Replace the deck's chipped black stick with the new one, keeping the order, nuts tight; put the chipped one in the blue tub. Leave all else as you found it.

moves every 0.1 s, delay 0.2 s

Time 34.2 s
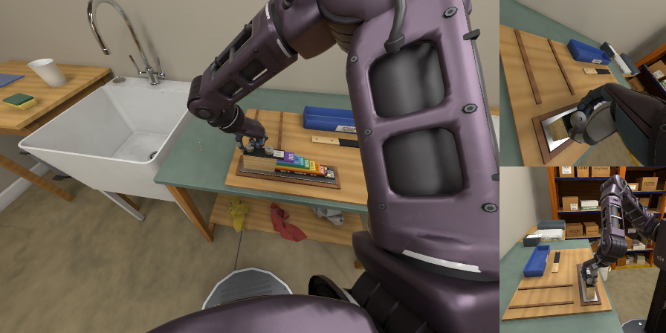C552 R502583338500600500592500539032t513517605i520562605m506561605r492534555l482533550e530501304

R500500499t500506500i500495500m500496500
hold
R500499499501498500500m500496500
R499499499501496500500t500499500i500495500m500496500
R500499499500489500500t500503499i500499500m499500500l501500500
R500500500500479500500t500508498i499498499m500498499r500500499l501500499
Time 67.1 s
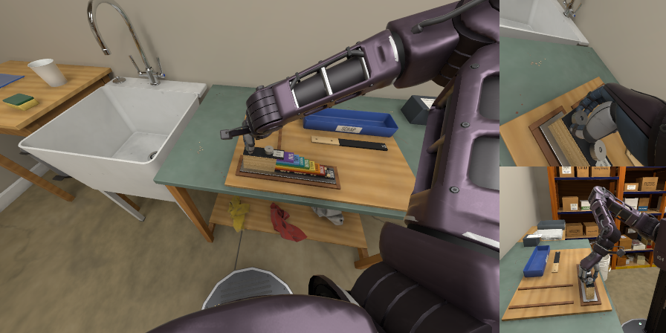C552 R502583338500600499471501596019t514524604i519555605m505555605r492533552l482533546e567510306

R500500500501456501500
R500500501500459501500t498513496r500501498e514526502
R500499501500459500500
R500500501500457500500
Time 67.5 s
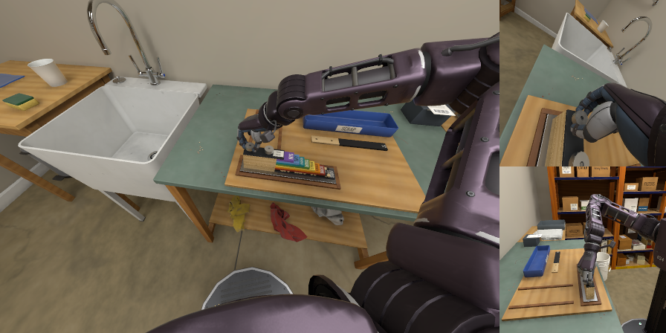C552 R502583338501600500416500554019t513524604i519555605m505556605r492533549l482534544e581519303

R499500501500453501500
R499500501499448501500r500501499l500501499
R499500500499444500500
R499500500499442500500e461507521
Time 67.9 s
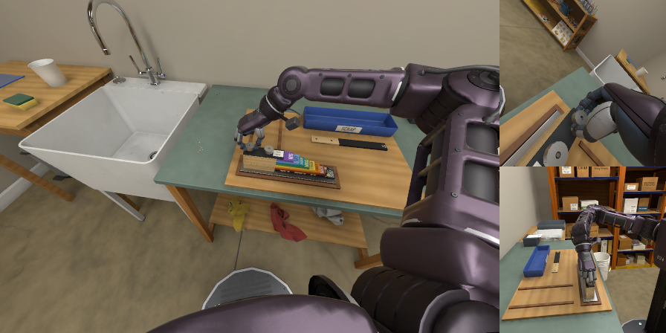C552 R502583338501600501400501492019t513524604i520555605m505556605r492534548l482534544e582532308

R499498500499455500500e463491515
R499496499500478500500
R499496499500494500500
hold
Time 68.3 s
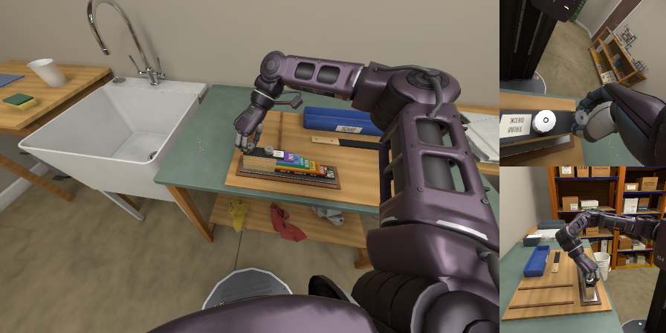C552 R502583338500600500429500429019t513524604i520555605m505556605r492535548l482535543e568535315

hold
R499498499500501500500t498509498i499495499m500494498r500501499
R499498498500503500500t499503499i500498499m500498499r500501500
R499499497500511500500t500499500i500501500m500501500r500499500e510495495
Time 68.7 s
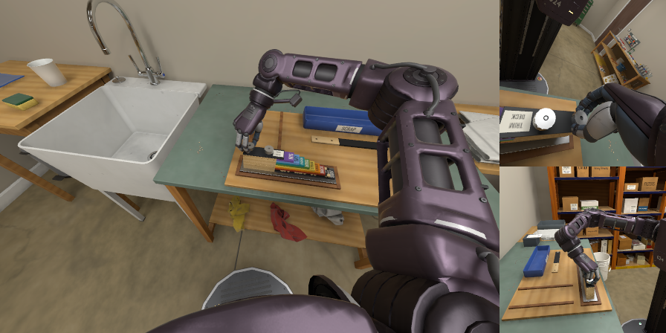C552 R502583338500600500430500428019t513524604i520555605m505556605r492535547l482535543e567535315

R499499497500521500500t500497500i500504500m500503500r500499500
R499499497500534500500i500504500m500504500
R499500498500545500500e529486482
R500500498500549500500
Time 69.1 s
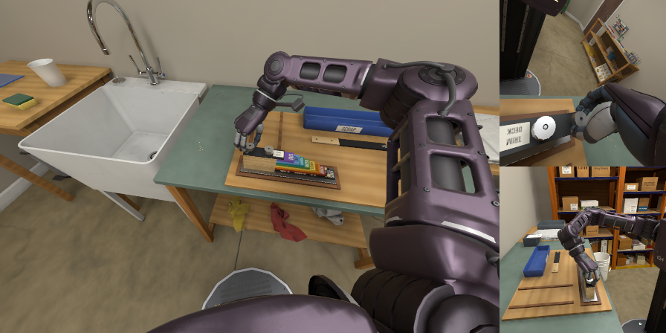C552 R502583338500600500416500446025t512521604i520558605m505558605r492535547l482535543e571533314

R499500499500548500500t501499500r500500502l500500501e517472480
R498500499500543501500t500499500r500499505l500499503
R498499499500538501500r500499504l501498504
R499499498500532501500t500499500l500499504
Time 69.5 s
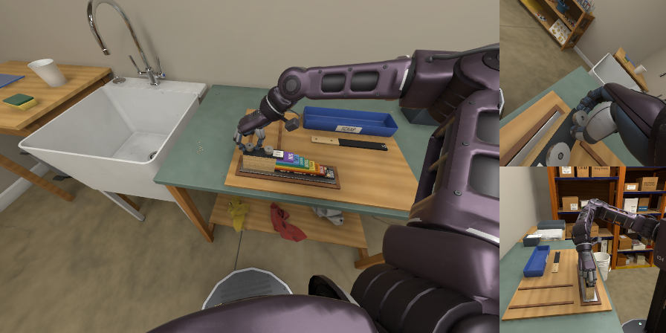C552 R502583338501600500401501512028t513520604i520560605m505561605r492535548l482535543e580525306

R499499499500519500500r500500502
R499499499l500500502
Rr500500502
Rr500500502l500500501
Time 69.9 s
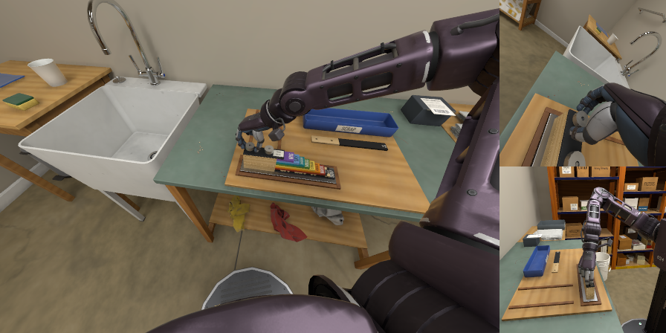C552 R502583338500600500412500547029t513519604i520560605m505561605r492534552l482533548e577511301

Rl500500501
Rt500498500i500502500m500501500r500500502
R499500500e503505501
Rl501500501e504507502
R499500501
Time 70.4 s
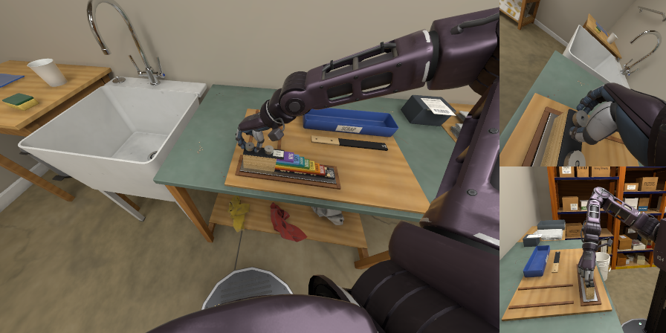C552 R502583337500600500412500547029t513519604i520560605m505561605r492534555l482533549e577511301

Re503506502
hold
hold
Rt500501500m500498500
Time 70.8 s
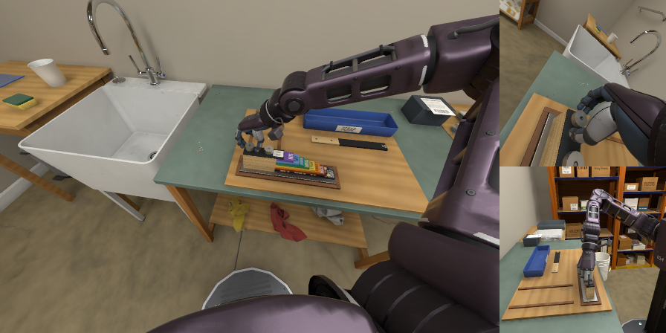C552 R502583338500600500412500547032t512517604i520561605m505561606r492534556l482533550e578513302

Rt500505500i500496500m500494500e503505501
hold
R499500500500498500500t500505500i500496500m500494500e504508502
R498500500500496500500t500504500i500496500e505511503
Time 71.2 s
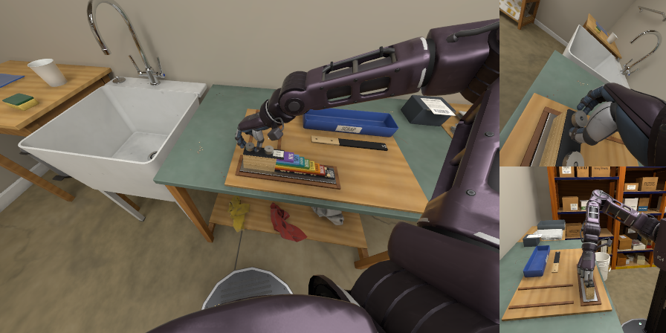C552 R502583338500600500412500547029t513519604i520561605m505559606r492534556l483533550e579515302

R499499499500489500500t500499500i500498500m500499499
R499500499500480500500t500505499m500498499r500500499l500500499
R499500499500467500500t501510497i500498499m500495498r500500498l500500498e505536511
R499500500500456500500t501514496i499496498m500493497r500500497
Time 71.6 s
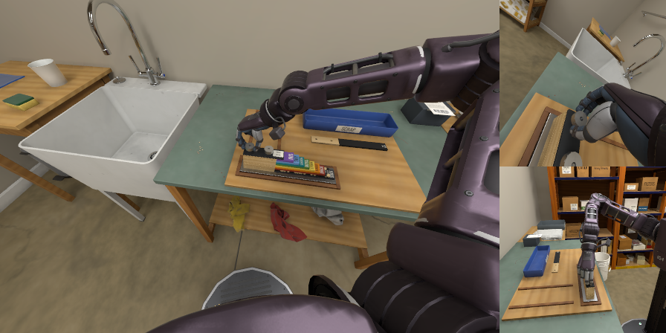C552 R502583338500600500408500540022t513521605i520556605m505555606r492534556l483533550e581519303

R499500500500451500500l500500498
R498500499500450500500t499513496i499495499m500493497r500500498l500500498e474516519
R499499498501450500500r500500498
R499499498501453500500r500500498l500500498e466502516
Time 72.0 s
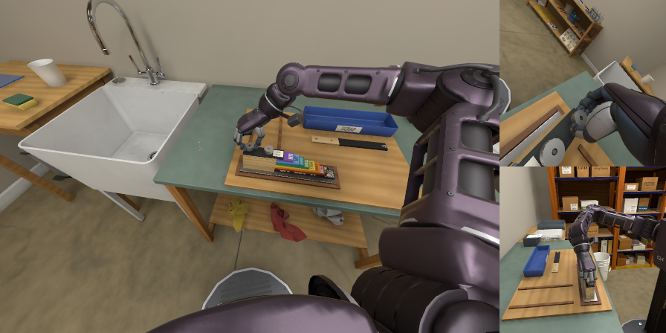C552 R501583338500600500401500483019t514523604i520556604m505555605r492534553l482533548e579533309

R499497499500470500500r500500498
R498496499500489499500e488492503
R499497499501498499500r500500498l500501498
Rt499511497i500497499m500494498r500500498
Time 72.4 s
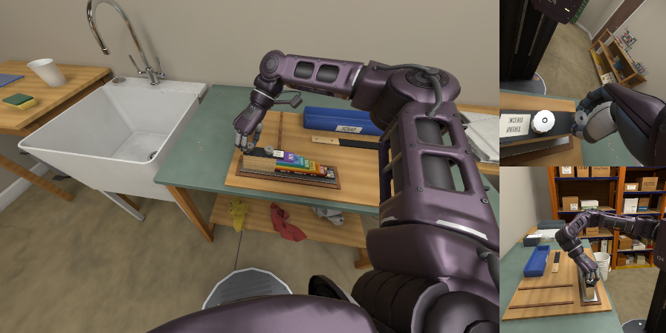C552 R502583338499600499430499429019t513523604i520555605m505555605r492533551l482533546e567535315

Rt499510497
Rt499508498i500498499m500495498r499501499l500501499
R499498499l500501499
R500489500r500501499
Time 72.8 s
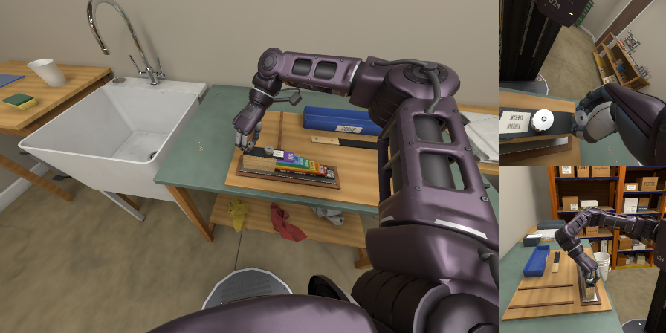C552 R502582338500600500431500428019t513523604i520555605m505555605r492533549l482534544e566533315

R502482504500502500500i499498500r500501499e499486497
R508486511500509500500e504486495
R512494517500515500500
R514498518500518500500
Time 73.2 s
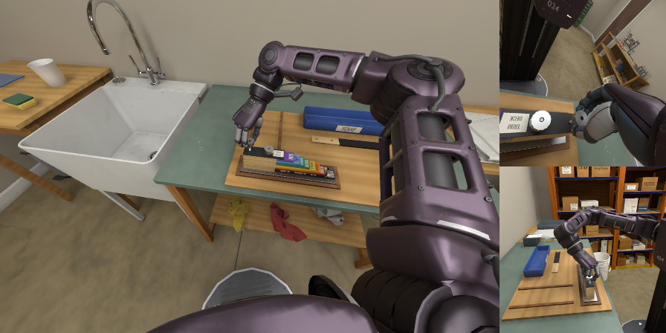C552 R502578339500600500430500428020t512523604i520555604m505555605r492535548l482535543e566531315

R512499517501519500500
R510499515501519499500
R509499513500518500500
R508500513500518500500
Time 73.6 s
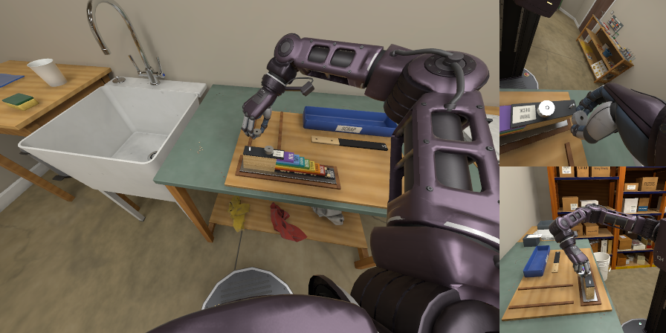C552 R508577346500600500415500448020t512523604i520555605m505555605r492535547l482535543e570530313

R509502513500518500500e510497494
R508504511501518500500
R507507510501519500500
R505512507500518500500
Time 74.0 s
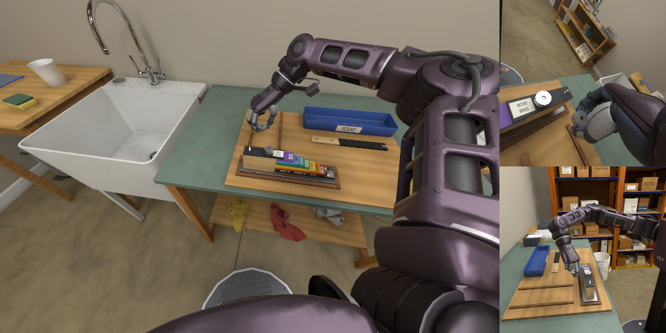C552 R512577353500600500404500473020t512523604i520555605m505555605r492535547l482535543e574529311

R504515505500518500500
R501518502500518500500
R500521500500518500500t501508498r500501499e507499495
R499528499501515500500e505501497
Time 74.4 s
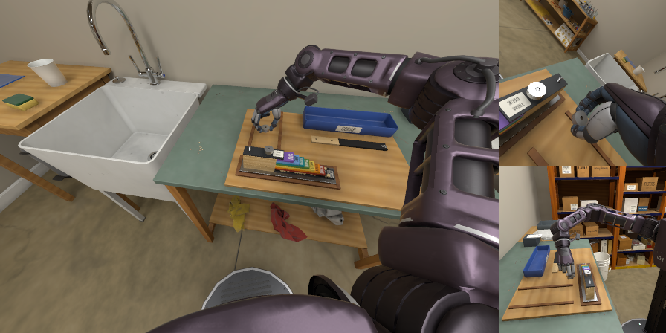C552 R514582357500600500400500500020t512523604i520555605m505555605r492535547l482535543e579530308

R499533499501511500500e505512500
R499534499500506500500e503519503
R500531499
R499521499
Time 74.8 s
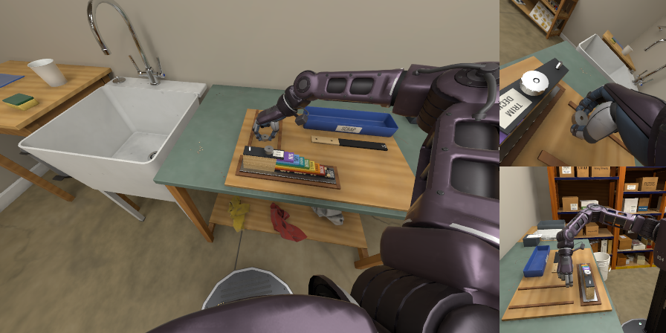C552 R515594357500600500402500522020t513523604i520555605m505555605r492536547l482535543e581532308

R499513499
R499505499
hold
hold
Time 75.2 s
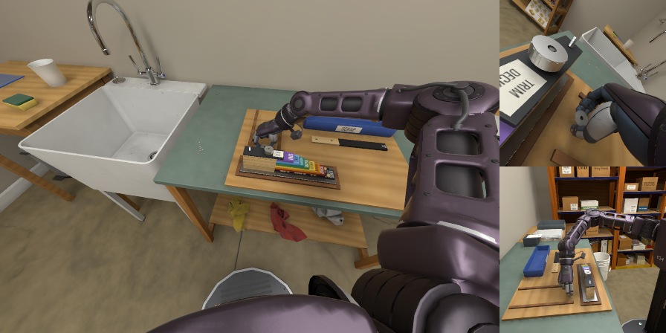C552 R515604357500600500403500524020t513523604i520555605m505555605r492536547l482535543e581538309

Rt500504499i500499499m500497499
Rt500499500i500499500m500499500
Rt500498500i500502500m500502500
R499497499t500496500i500505500m500504500
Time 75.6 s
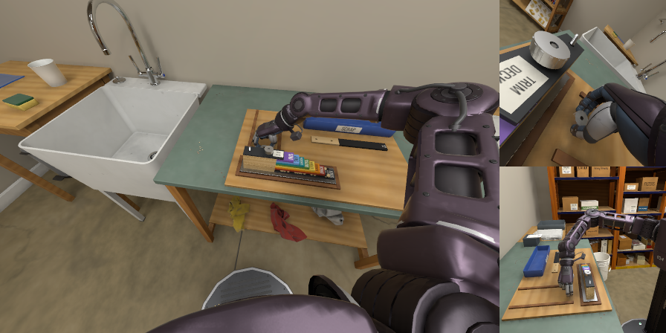C552 R515605357500600500403500524020t513523604i520556605m505555605r492536547l482535543e581538309

R499485499m500504500
R499473499500501500500i500503500m500504500r500499501l500499501
R499470498500507500500t500498500r500498503l500500502
R499473498500514500500i500501500r500499505l500499503
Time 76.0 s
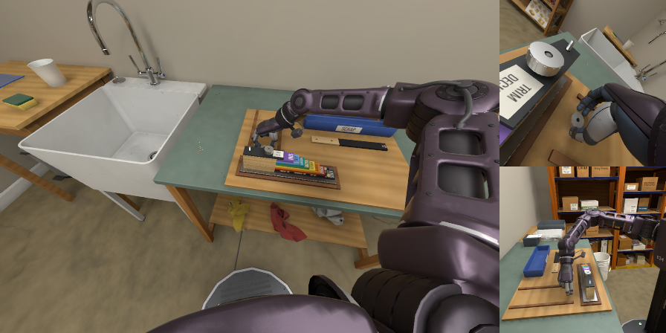C552 R514601357500600500403500524028t513519604i520560605m505559605r492536547l482535543e581537308

R500477499500517500500m500501500l501498503
R500480499500518500500r500500502l501498504e505486492
R499483498500518500500r500500503e504489493
R499485497500518500500i500501501l500500503e504489493
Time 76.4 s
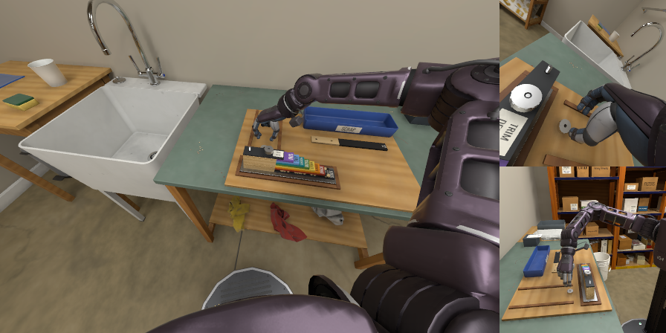C552 R515590357500600500409500542031t512518604i520561605m505561605r492534551l482533546e583529306

R499485496500518500500e503490494
R499486495500518500500r500500502e503492494
R499487494500518500500e503494495
R499488492500519500500e503496496
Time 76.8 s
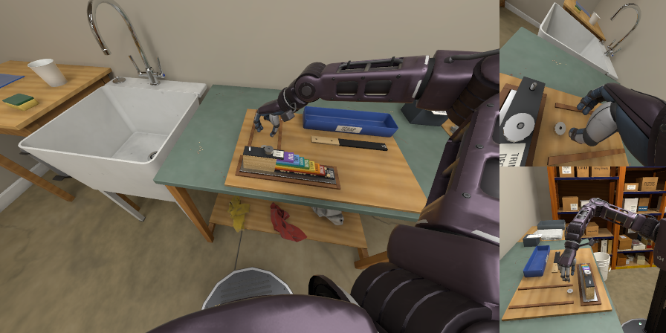C552 R515582356500600500426500567032t512517604i520562606m505562605r492534554l482533550e585523302

R499490490499519500500e503498497
R499492489499518500500
R500493488500518500500
R499494486500518500500
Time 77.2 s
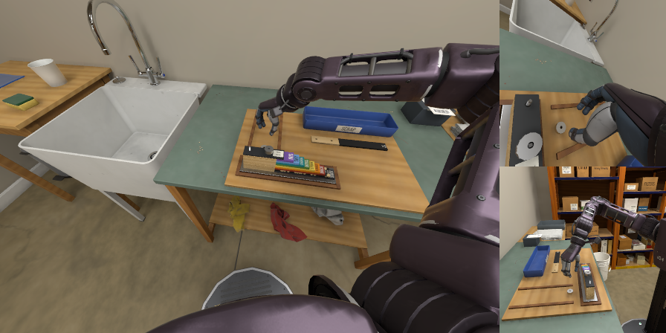C552 R515579353500600500444500583032t512517604i520562606m505562605r492534555l482533550e586522301

R499497485500518500500
R499498485500518500500
R500499484500518500500
R500500483500518500500e490490501
